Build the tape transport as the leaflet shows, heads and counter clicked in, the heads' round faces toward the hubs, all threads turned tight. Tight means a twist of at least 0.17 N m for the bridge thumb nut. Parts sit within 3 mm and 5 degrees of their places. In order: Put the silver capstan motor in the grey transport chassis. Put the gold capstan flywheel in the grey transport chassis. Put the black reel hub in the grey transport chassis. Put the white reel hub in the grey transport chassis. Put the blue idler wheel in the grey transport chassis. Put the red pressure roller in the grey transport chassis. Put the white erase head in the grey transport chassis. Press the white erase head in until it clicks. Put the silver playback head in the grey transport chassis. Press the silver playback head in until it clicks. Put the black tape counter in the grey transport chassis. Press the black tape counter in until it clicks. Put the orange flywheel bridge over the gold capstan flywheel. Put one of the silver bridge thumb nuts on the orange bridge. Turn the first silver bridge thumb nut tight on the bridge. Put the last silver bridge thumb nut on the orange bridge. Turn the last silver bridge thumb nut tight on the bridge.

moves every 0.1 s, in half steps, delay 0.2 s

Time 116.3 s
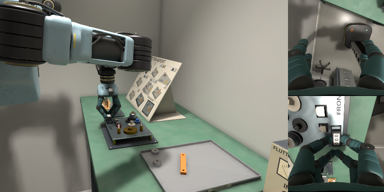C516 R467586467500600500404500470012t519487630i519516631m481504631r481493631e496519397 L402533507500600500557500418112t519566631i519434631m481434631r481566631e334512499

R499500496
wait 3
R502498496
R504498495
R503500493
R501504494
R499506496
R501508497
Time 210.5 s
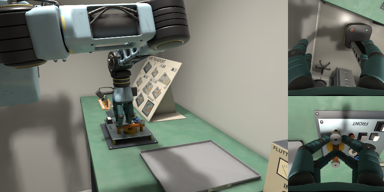C516 R486582436505600502472499596019t519483631i519517631m481507627r481495627e512502369 L402533507500600500557500418112t519566631i519434631m481434631r481566631e334513499

R494498477500640500500
R490498478500648500500
R485498478500652500500e501498497
R482498483500654500500
R479498487500654500500
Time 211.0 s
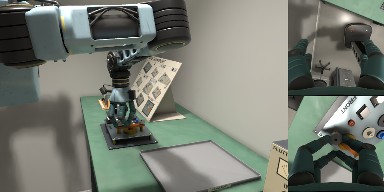C516 R485582432505600498557499582019t519483631i519517631m481507627r481495627e513502368 L402533507500600500557500418112t519566631i519434631m481434631r481566631e334513499

R477500491500654500500
R476500497500654500500
R477498501500654500500e499502506
R477498506500654500500e497498509
R478498510500654500500
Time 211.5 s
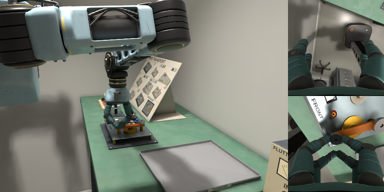C516 R481582430500600495599499489018t519483631i519517631m481507627r481495627e513503368 L402533507500600500557500418112t519566631i519434631m481434631r481566631e334513499

R483500514500654500500
R486500519500654500500
R492500520500654500500
R496500522500654500500
R500500522500654500500e497496509
